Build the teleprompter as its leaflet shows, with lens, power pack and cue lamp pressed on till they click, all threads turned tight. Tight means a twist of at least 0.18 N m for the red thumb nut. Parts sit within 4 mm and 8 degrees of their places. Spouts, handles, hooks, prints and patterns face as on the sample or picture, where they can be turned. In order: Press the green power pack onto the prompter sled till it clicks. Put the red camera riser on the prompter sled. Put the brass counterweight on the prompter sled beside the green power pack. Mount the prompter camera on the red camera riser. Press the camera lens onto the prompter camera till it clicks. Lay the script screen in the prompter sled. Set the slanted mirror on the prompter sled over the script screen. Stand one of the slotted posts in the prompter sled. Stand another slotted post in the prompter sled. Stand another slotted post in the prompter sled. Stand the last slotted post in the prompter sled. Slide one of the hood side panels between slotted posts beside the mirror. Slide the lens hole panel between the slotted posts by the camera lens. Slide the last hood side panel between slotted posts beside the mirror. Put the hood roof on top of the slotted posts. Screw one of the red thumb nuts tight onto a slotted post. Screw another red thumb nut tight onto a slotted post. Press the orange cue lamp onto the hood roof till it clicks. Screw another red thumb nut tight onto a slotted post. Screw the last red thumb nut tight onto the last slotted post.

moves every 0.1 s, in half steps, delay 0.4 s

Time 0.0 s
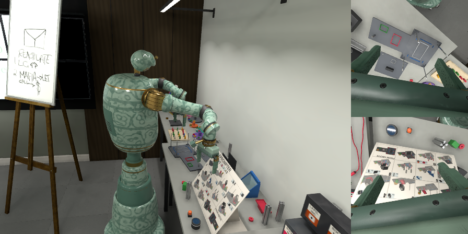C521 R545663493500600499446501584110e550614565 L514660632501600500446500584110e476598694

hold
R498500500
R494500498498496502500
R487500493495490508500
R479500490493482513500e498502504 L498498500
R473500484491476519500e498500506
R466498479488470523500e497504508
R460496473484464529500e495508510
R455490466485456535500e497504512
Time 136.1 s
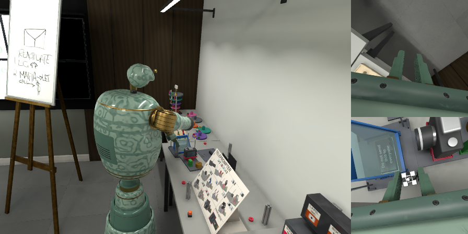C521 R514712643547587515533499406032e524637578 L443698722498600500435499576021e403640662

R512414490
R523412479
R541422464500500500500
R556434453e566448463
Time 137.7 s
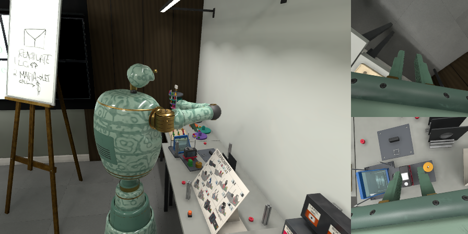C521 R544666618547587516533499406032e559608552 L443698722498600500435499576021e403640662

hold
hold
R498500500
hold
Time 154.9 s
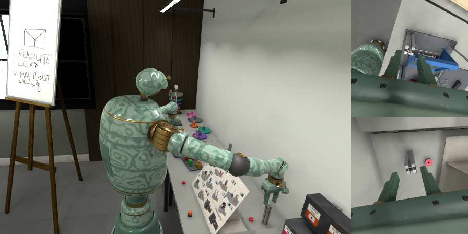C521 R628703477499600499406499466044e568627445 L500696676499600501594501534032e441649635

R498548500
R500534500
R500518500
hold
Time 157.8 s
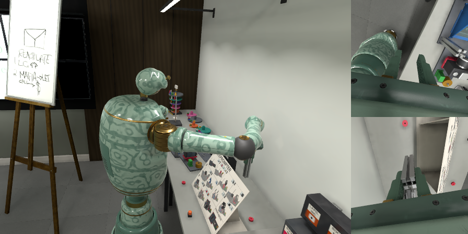C521 R600658508500600499406500466022e569603444 L481690629499600501594500534032e410642635

R437454571502502500500
R431480576
R428496580
R430516580
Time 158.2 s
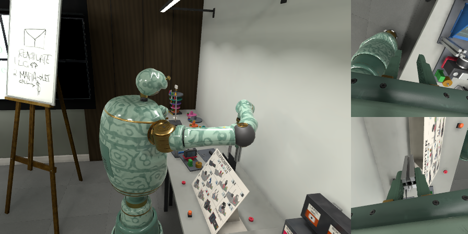C521 R589642521500600499406499466022e570592453 L481690629499600501594500534032e410641635

R432534578
R439552569
R442564564
R444570562
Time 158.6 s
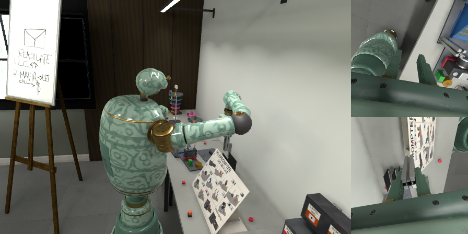C521 R577638535500600500406500467022e569588463 L481690629499600501594500534032e410642635

R446570562
R449564557
R454558550
R465544539
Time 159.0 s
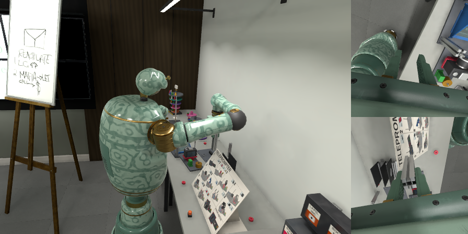C521 R563648550500600499406500467022e569591478 L481690629499600501594500534032e410642635

R475532527
R488516514
R497506504500500500500
hold
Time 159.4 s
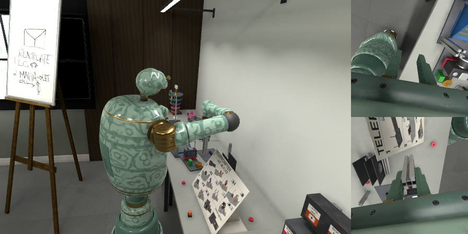C521 R553662562500600499406500467022e566599492 L481690629499600501594500534032e410641635

hold
R500498498
hold
B501502500
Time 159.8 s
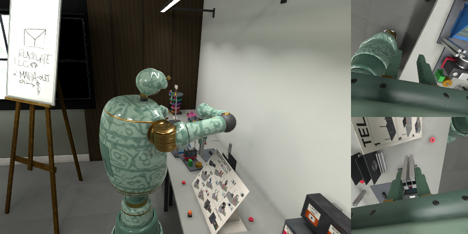C521 R549666566500600500406500467022e565601496 L481690629499600501594500534032e410641635

B503507500
B507515500
B510523500
B514531500
B517538500
B520545500
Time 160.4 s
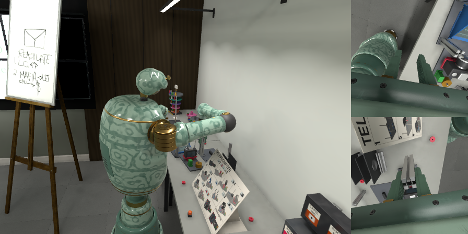C521 R549666568500600500406500467022e564601498 L481690631499600501594500534032e409642637

B522550500
B525555500
B527559500
B528563500
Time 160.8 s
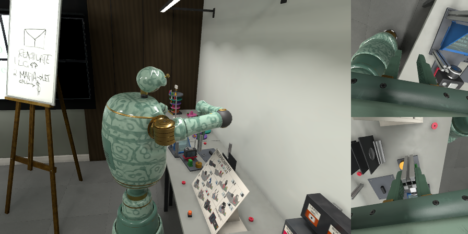C521 R548666583500600500406500467022e563602511 L479690646499600501594500534032e408642650

B529564500
B530566500
B530566500
B529565500
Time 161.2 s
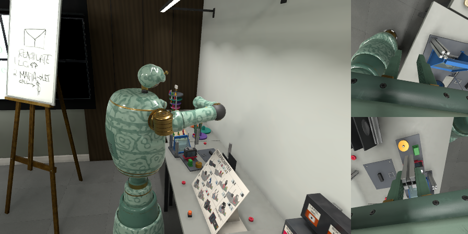C521 R545666609500600500406500467022e561601536 L477690672499600501594500534032e406642675

B528564500
B527561500
B525556500
B523551500
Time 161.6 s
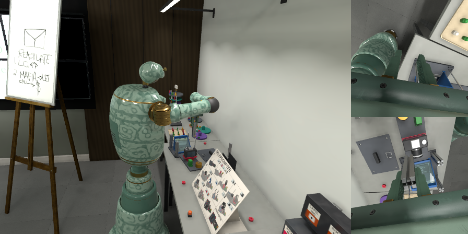C521 R543666640500600499406500467022e558601566 L474690702499600500594500534032e403642705

B521546500
B518540500
B515533500
B512526500
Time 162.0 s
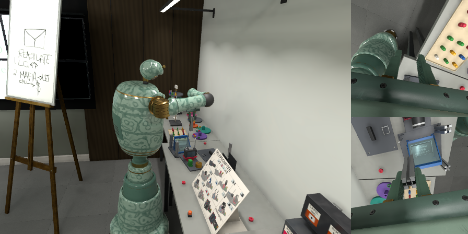C521 R539666670500600499406500467022e554601600 L471690733499600500594500534032e399642739

B508518500
B504510500
hold
hold
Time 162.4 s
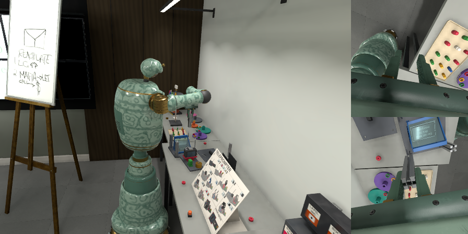C521 R538666685500600499406500467022e553601613 L470691747499600500594500534032e398642752

hold
hold
hold
hold
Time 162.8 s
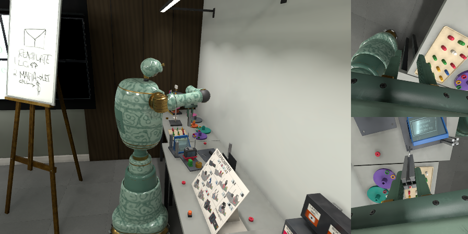C521 R538666688500600499406500467022e553601618 L469690751499600500594500534032e398642757

hold
R500514500
R500526500
R500522500500498500500
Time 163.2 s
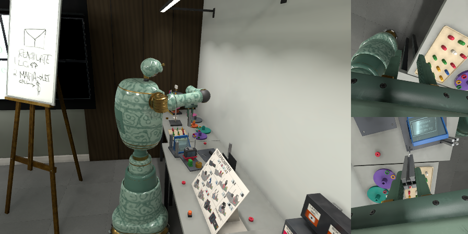C521 R538666688500600500406500467022e553602618 L469690751499600501594500534032e398642757

hold
R500498498500500500500
hold
R500502500
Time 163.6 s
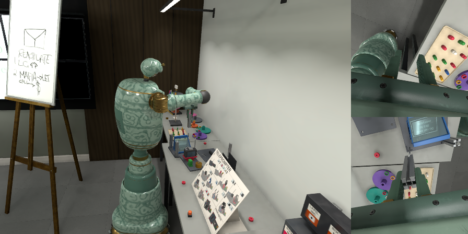C521 R538670688500600499406500467022e553603619 L469690751499600501594500534032e398642757

R498524502
R498546502
R498538500
R498518500
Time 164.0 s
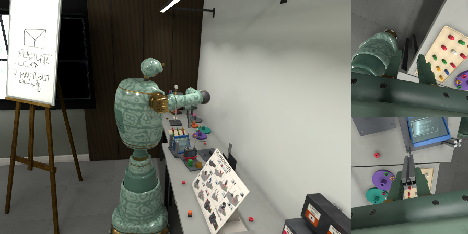C521 R538670688500600499406500466022e553604619 L469690751499600501594500534032e398642757

R498508500
R500508498
R500506498
R500506500
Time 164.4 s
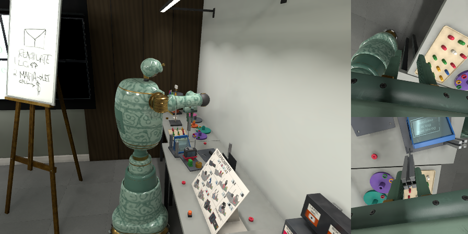C521 R538678688500600499406500466022e553609619 L469690751499600501594500534032e398642757

hold
hold
hold
R500516498
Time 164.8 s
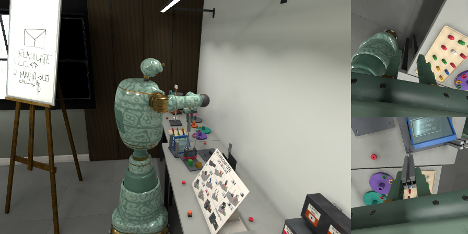C521 R538680688500600499406500466022e552610620 L469690751499600501594500534032e398642757

R500538498
R500560498
R500570500
R498576500
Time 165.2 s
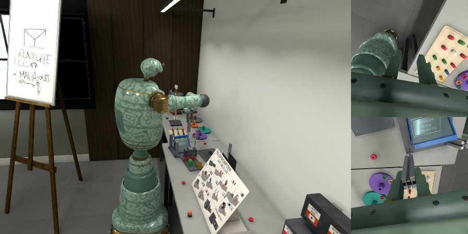C521 R538681688500600499406500466022e552611620 L469690751499600501594500534032e398641757

R500574498
R500568498
R500556500
R498540500
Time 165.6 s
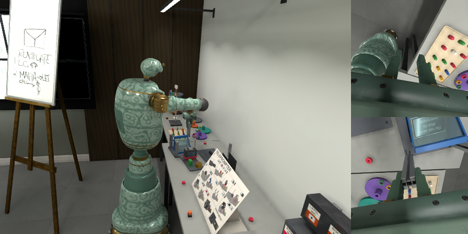C521 R538693688500600499406500466022e551618620 L469690751499600501594500534032e398642757

R500530500
R500520498
R500512498
R500508498
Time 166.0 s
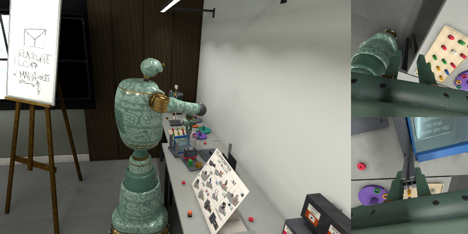C521 R538707688500600499406500466022e549628621 L469690751499600501594500534032e398642757

R500508500
R500506500
hold
hold
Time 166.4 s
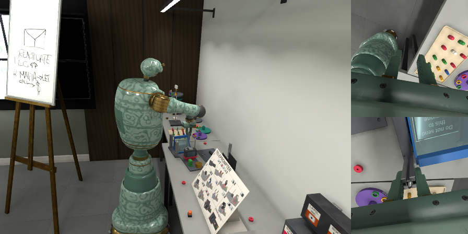C521 R538712688500600499406500466022e548631622 L469690751499600501594500534032e398641757

R500500498500500500510
hold
hold
hold
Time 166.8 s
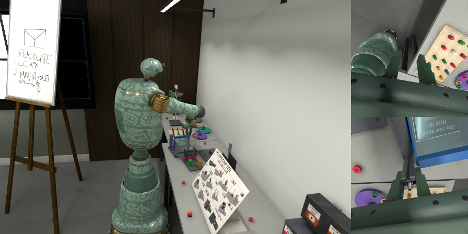C521 R538712688500600499406500466022e547632622 L469690751499600501594500534032e398642757

R500488500
R500470500
R500446500
R498426500
R509416495498498498500
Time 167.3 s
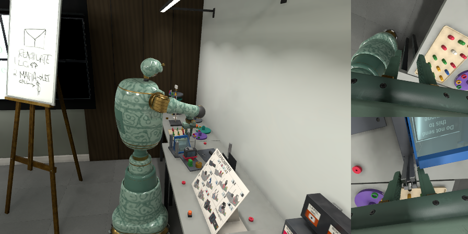C521 R538713688500600499406500466032e547632622 L469690751499600501594500534032e398642757

R528418486496490497500
R553440475493482493512
R576476464490474489500
R589500458488468487500
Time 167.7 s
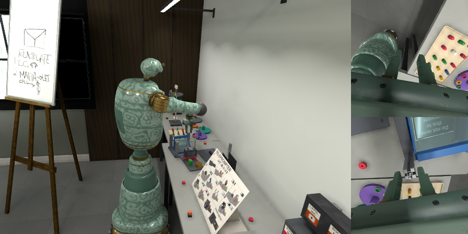C521 R538702688500600500406500466032e550626621 L469690751499600501594500534032e398642757

R593510457488468487500
R593510457488468485500
R593510457488468485500
R593510457488468485500
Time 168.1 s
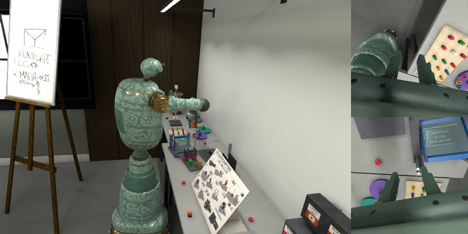C521 R550691682507600495412503453044e554618615 L469690751499600501594500534032e398642757

R593510457488468487500
R593510457488468485500
R593510459490468485500e505504479
R593510459490468485500
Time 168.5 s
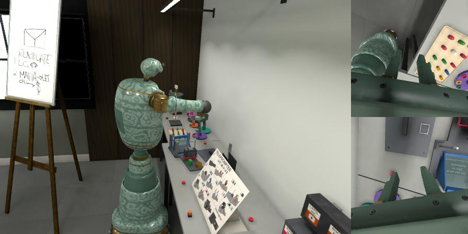C521 R568693675516598490424506435044e555619611 L469690751499600501594500534032e398642757

R594508461490468485500
R594508461488466487500
R594508461490466487500
R588510462490468485500
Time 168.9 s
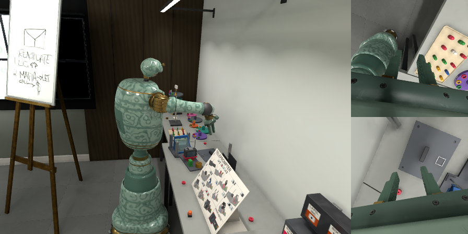C521 R590695665529595487445506417044e557621605 L469690751499600501594500534032e398641757

R580512465490472487500
R567516473492478489500
R546522482497484492500
R525520491499490494500
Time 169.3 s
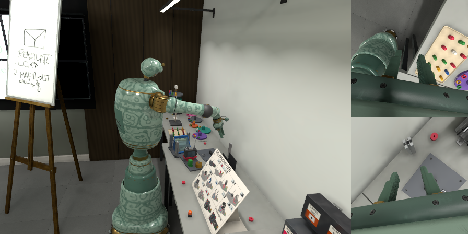C521 R608697657539591487464502407044e557624602 L469690751499600501594500534032e398641757

R510510497
R502502502500498498500
hold
hold
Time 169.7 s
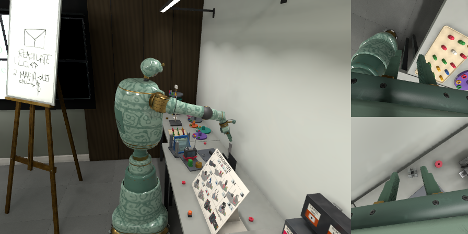C521 R622701651548587490481499402044e556628602 L469690751499600501594500534032e398641757

R498514498
R498532498500502500500
R498546498
R498550498500504500500
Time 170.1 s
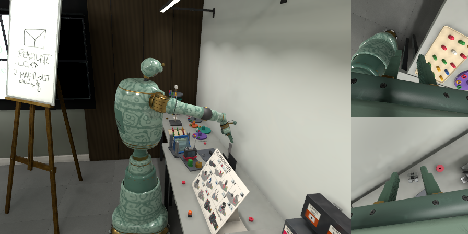C521 R623702651549587490482499402044e556628602 L469690751499600501594500534032e398641757

R498542498
R498530498
R500516498
hold
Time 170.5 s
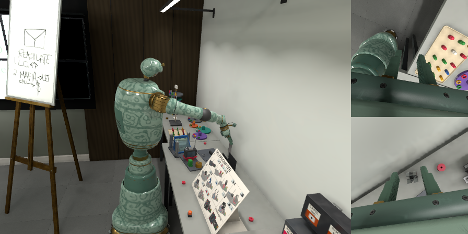C521 R623709650549587489481499402044e553633606 L469690751499600501594500534032e398641757

hold
hold
R500498498500500500484
R500498498502500502460
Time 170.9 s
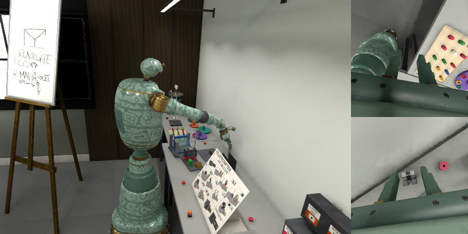C521 R623715650549587489480499402044e551636609 L469690751499600501594500534032e398641757

R500498498502500500468
R500498500500500500500
hold
R500496500
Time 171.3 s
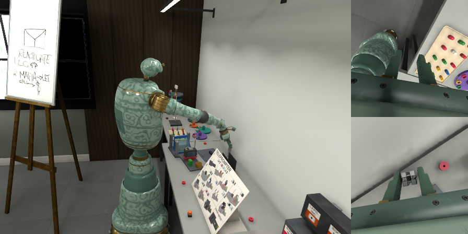C521 R623715650548587489480499402022e551636608 L469690751499600501594500534032e398641757

R498480500
R498458500
R490436499e525454460
R476426501500496500500e528446450
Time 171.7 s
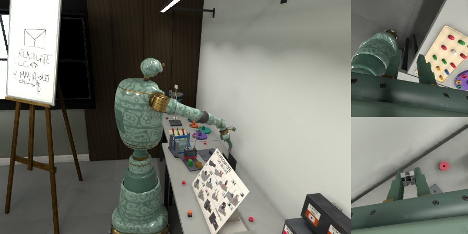C521 R623715650548587489480499402022e551636608 L469690751499600501594500534032e398641757

R452428502500490500500e526446438
R426436504500484500500
R412446506500480502500
R408450506500480502500
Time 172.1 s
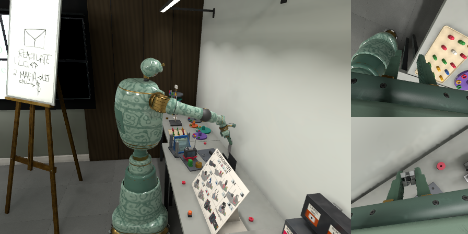C521 R621704650549587490481499402022e556628601 L469690751499600500594500534032e398642757

R406452508500480502500
R406454506498480500500
R406454506498480500500
R406454508500480502500
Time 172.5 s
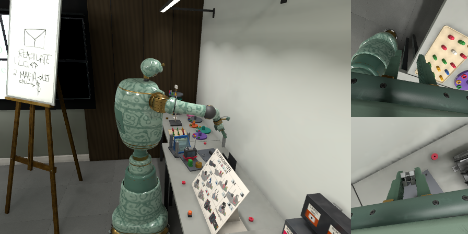C521 R604691652550587497494500400022e559619587 L469690751499600500594500534032e398642757

R406454508500480502500
R404454507500480500500
R406454506498480500500
R406454506498480502500
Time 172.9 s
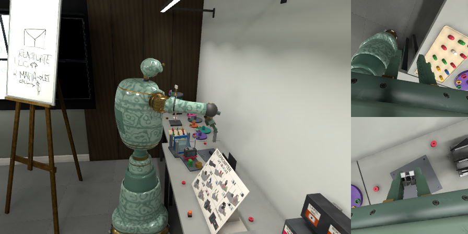C521 R587683653550587503507499400022e560615583 L469690751499600500594500534032e398642757

R410458508500480502500
R420468507500482500500
R440490506500488500500
R458510504498492500500
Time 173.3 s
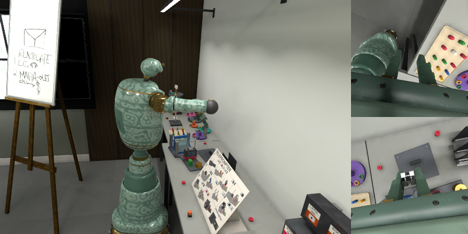C521 R565672655548587511523500403022e560607582 L469690751499600501594500534032e398642757

R478512501
R492504501
hold
hold
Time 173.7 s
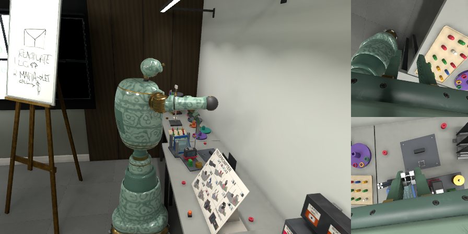C521 R553668656547587516532500405022e560604585 L469690751499600501594500534032e398642757

R498526498
R498548498502498500500
R500542498
R500520498
R498510498
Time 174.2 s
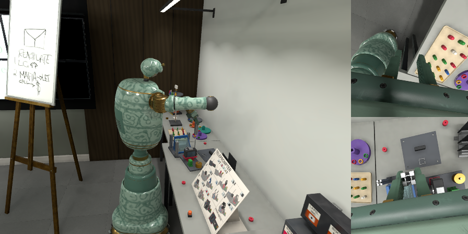C521 R551670656547587516533499406022e560605587 L469690751499600501594500534032e398642757

R498506500
R500506500
R500506500
hold
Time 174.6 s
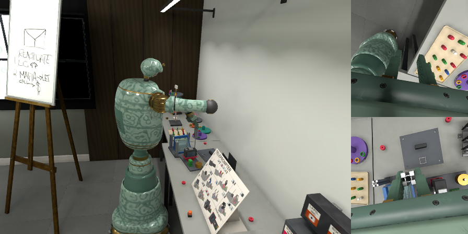C521 R551678656547587517534500406022e560611586 L469690751499600501594500534032e398642757

hold
hold
R500518498
R500540498
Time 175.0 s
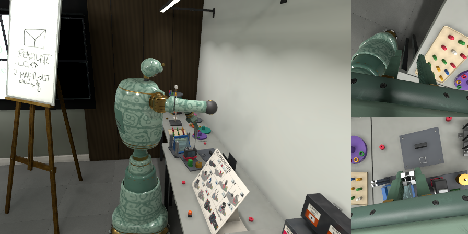C521 R551679656547587517534500406022e560612587 L469690751499600501594500534032e398642757

R498560498
R498570500
R498576500
R500574498
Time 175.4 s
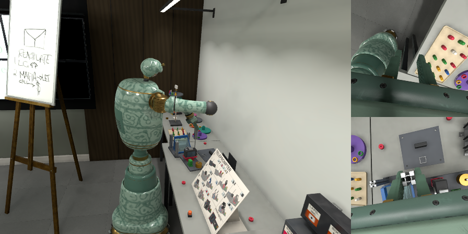C521 R551682656547587517534500406022e560613587 L469690751499600501594500534032e398642757

R500566498e491536509
R498556498
R498540500
R498530500
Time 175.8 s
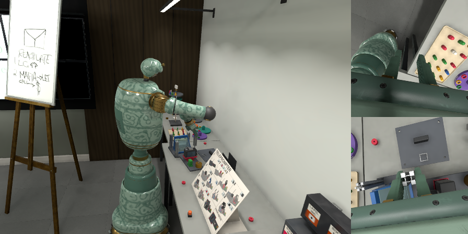C521 R551699656547587517534500406022e558625588 L469690751499600501594500534032e398642757

R500520500
R500514498
R500508500
R500508500
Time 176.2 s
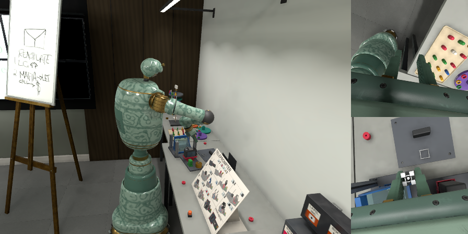C521 R551708656547587517534500406022e557630589 L469690751499600501594500534032e398642757

hold
hold
R498502498500500500510
hold
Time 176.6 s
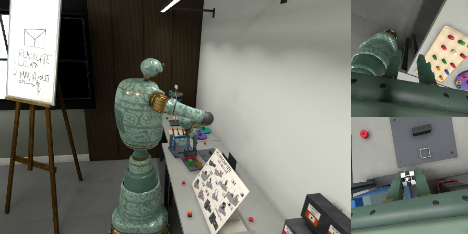C521 R551711656547587517534500406022e557632590 L469690751499600501594500534032e398642757

R500496500
R500478500
R500456500
R500430500
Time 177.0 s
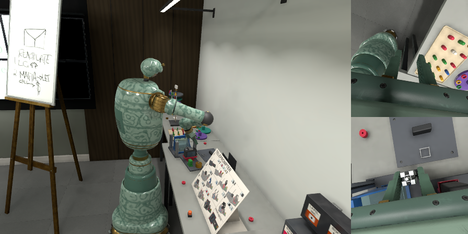C521 R551712656547587517534500406032e556632590 L469690751499600501594500534032e398642757

R502414498500502502500
R512414486503510504500
R525430473505520507494
R537462459506528513500
